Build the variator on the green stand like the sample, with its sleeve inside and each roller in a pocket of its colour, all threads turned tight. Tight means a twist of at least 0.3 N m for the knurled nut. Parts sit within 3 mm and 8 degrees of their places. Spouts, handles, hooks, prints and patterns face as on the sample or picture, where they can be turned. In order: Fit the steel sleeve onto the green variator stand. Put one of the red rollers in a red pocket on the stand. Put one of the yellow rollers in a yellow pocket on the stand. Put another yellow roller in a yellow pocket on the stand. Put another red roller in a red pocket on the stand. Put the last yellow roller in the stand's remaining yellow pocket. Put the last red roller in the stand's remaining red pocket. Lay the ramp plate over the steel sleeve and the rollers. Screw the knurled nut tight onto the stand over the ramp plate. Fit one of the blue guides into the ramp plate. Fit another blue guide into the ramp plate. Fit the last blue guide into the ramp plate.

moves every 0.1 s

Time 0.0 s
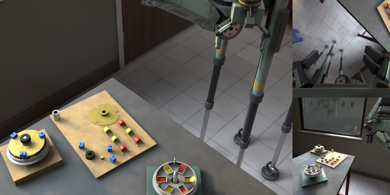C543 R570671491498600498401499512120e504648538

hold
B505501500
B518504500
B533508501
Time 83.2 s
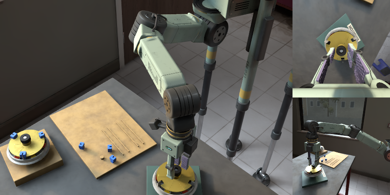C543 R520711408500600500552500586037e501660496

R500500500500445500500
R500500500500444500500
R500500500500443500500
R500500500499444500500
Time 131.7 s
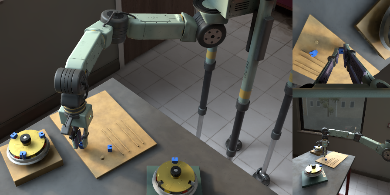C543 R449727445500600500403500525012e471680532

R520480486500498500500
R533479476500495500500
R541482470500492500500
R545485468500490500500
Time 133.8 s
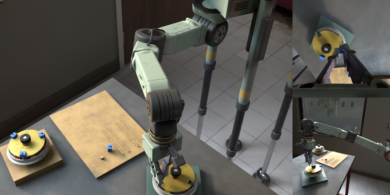C543 R509709403500600500413500451012e501671490

hold
hold
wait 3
R501502499500500499500
R501504499
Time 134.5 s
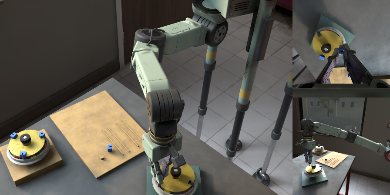C543 R510709403500600500413501450012e501671490

R500505499
R499505500
R499505500
R499505499
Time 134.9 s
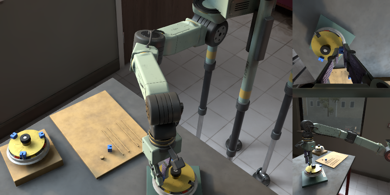C543 R509711403501600500413501450012e501672490

R499505499
R500506500
R500508500
R500509500
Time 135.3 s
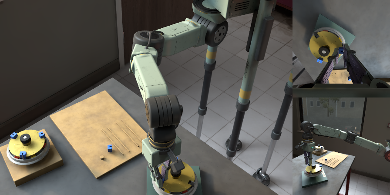C543 R509713402501600500413501450012e500673490

R500509500
R500507500
hold
hold
R500502500
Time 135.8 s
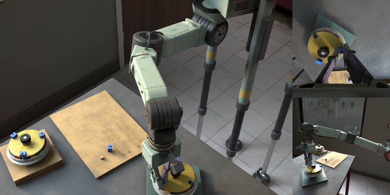C543 R509715402501600500413501450012e500674490

R500499500
hold
R500498500
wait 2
R500501500
R500503500
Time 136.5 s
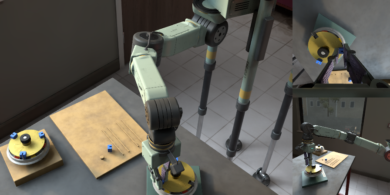C543 R509715402501600500413501450012e500673490

R500506500
R500508500
hold
hold
R500504500
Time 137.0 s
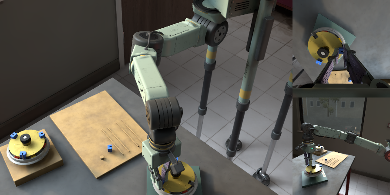C543 R509715402500600500413500450012e500674490

R500501500501500499510
R500500500501500499507
R500500500500500500500
hold
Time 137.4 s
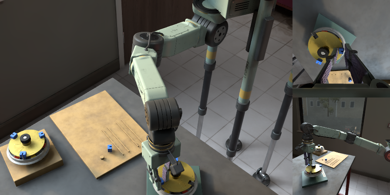C543 R509715402501600501413501450019e500674490

R500500500
hold
hold
R500493500
R498487502500499500504
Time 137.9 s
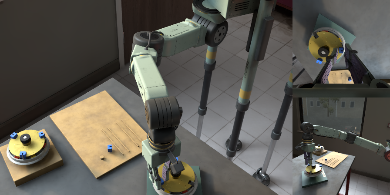C543 R509713402501600500413501450019e500673490

R490487512500496500500
R479492522500493500500
R472499529500488500500
R471504531500484500500
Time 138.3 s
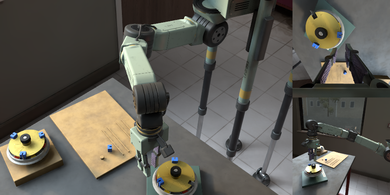C543 R500711412501600500421500439023e493671497

R471508531500482500500
R470510531500481500500e474510531
R472509530500482500500e477511529
R472510531501482500500e480507530
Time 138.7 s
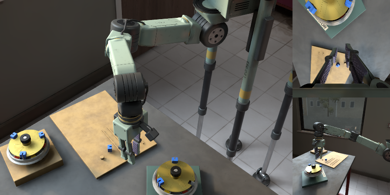C543 R488715425500600500440500420023e482675511

R472509530501482500500e484498531
R472510529501482500500e486497533
R473510528500481500500e487500530
R476511526500481500500
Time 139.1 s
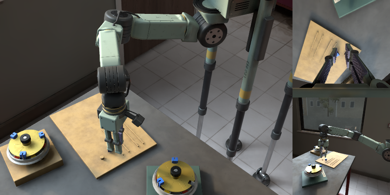C543 R477719437500600500464500407023e475675524

R481510521500482500500
R486508514500482500500
R492507508501482500500
R495506505501482500500
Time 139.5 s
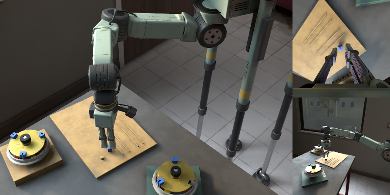C543 R471722443500600500490500401023e472678531

R498505503500483500500
R499503502500485500500
R499502500500491500500
R499502500500496501500
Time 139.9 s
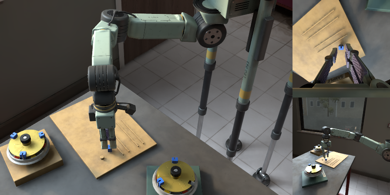C543 R471724443500600500508500400023e472679532

hold
R500500500500500500500
hold
hold
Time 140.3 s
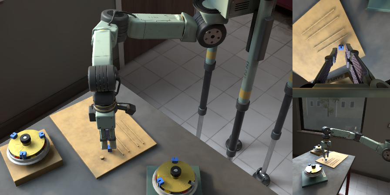C543 R471724443500600500508500400023e472679532

R501505500
R501509501
R500512501500499500500
R500511500
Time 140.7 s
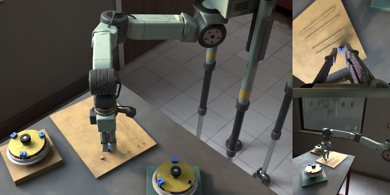C543 R471728443500600500509500400023e471681533

R500508500
R500505500
hold
hold
R500500500500500500477
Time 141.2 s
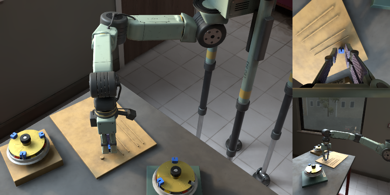C543 R471729443500600500509500400023e471682533

hold
hold
hold
hold
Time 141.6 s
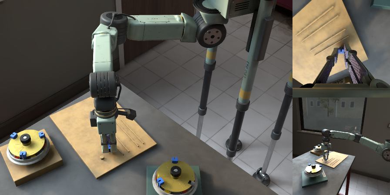C543 R471729443500600500509500400016e471682533

hold
hold
hold
hold
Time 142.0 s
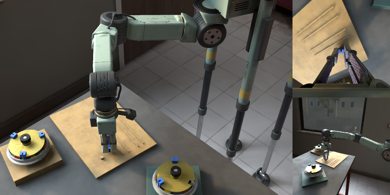C543 R471729443500600500509500400016e471682533

hold
R502494499
R506486496500501500500
R516479489500502500500
R527475481500503500500
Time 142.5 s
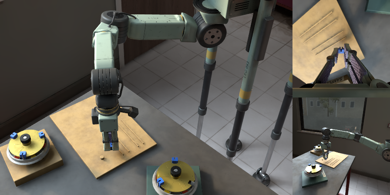C543 R474724441500600500508500400016e472679531

R536475475500504500500
R539477473500506500500
R541478471500508500500
R542479470500510500500
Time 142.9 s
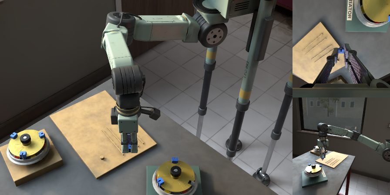C543 R490714430500600500499500400016e479673518

R541480471500511500500
R540480472500513500500
R541480472499514500500
R541482471499515500500
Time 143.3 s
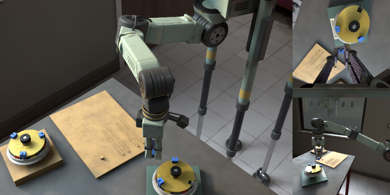C543 R507706418500600501481500402016e490667504

R543485470500515500500
R542490471500514500500
R539501474499512500500
R530512479499510501500
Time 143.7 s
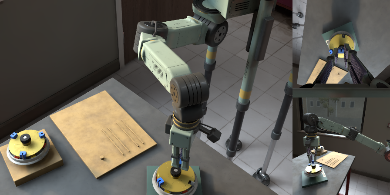C543 R525702406500600501461501408016e504665490

R518517487499509500500
R508516493500507500500
R502512498500505500500
R500507500500504500500
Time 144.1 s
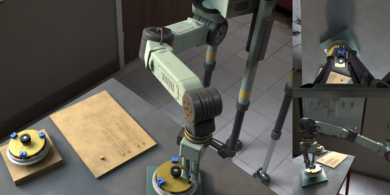C543 R530708402499600501452500412016e507668487

R500504500
R500502500
R500501500
hold
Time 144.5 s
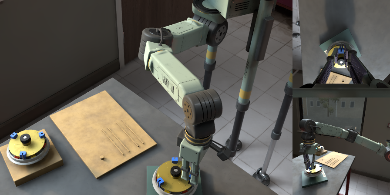C543 R530709403499600501450500413016e506668487

hold
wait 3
R500502500500500499500
R499504500
R499505500
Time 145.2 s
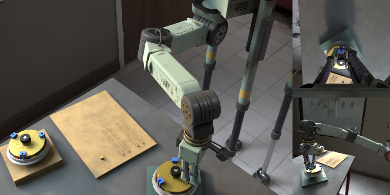C543 R530710403500600501450501413016e506669487

R500505500
R501504500
R501504499
R501505499
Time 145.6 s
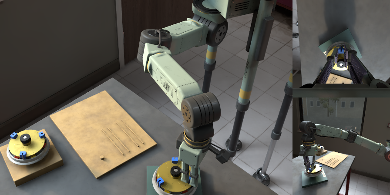C543 R530712402500600501450501413016e505669487

R500507500
R500508501
R499509501
R499509500501500500500
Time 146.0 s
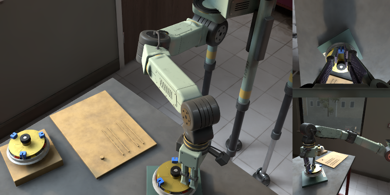C543 R530715402500600500450500414016e505671487

R500507500
hold
hold
R500501500
R500499500
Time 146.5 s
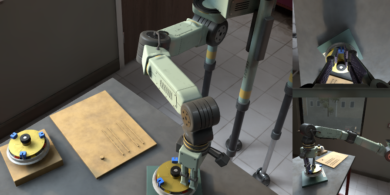C543 R530715402500600501450501414016e505671487

R500498500
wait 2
R500501500
R500503500
R500505500
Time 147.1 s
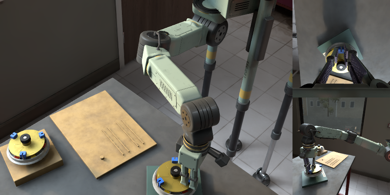C543 R530715402500600501450501414016e505671487

R500507500
R500508500
hold
hold
R500504500
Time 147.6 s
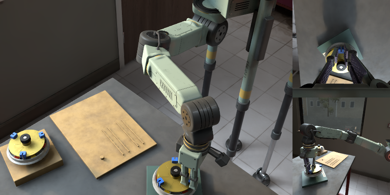C543 R530715402500600500450500414016e505671487

R500501500501500500510
R500500500500500500507
hold
hold
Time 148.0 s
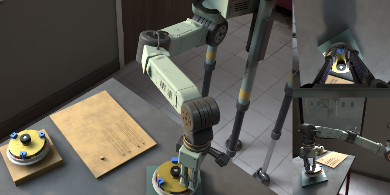C543 R530715402500600501450500414023e505671487

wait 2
R500494500
R500486501500500500537
R501476505499500500500
R502470511496500501500
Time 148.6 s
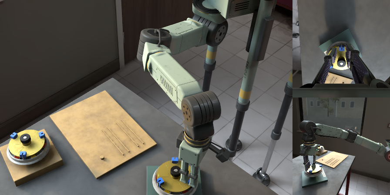C543 R530710403500600500450500414029e505668488

R503468519490500502500
R504469526484500503500
R505475529482500503500e465490543
R506480531482500503500e466503539
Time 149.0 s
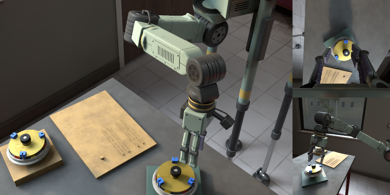C543 R532697413496598480450481415060e494661503

R506483531483500502500e469506538
R505485531483500502500e474502539
R504487527483500503500
R504490522483500503500
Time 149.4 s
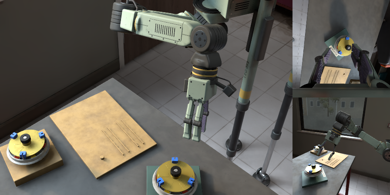C543 R534691426492589455452457424060e482662519

R503492517483500503500
R502494512483500503500
R502495507482500503500
R501496505481500503500
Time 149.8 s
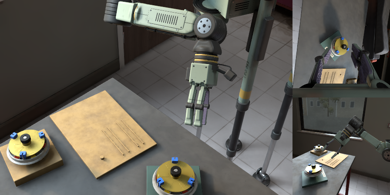C543 R535688431488574433454436438060e477663531

R500497503483499502500
R500498502486499502500
R500499501492500502500
R501499501496500501500
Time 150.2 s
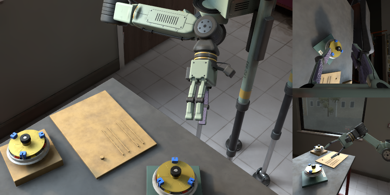C543 R535687432486558420457424452060e474667537

hold
hold
hold
hold
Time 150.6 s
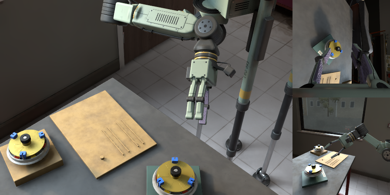C543 R535686432486557419457423453060e474667537

hold
hold
hold
hold
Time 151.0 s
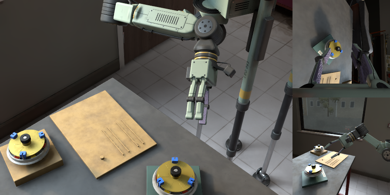C543 R535686432486557419457423453060e474667537

hold
hold
hold
hold
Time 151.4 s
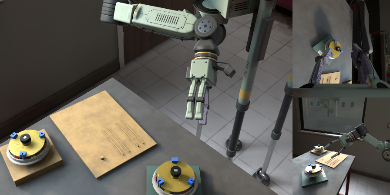C543 R535686432486557419457423453060e474667537

done
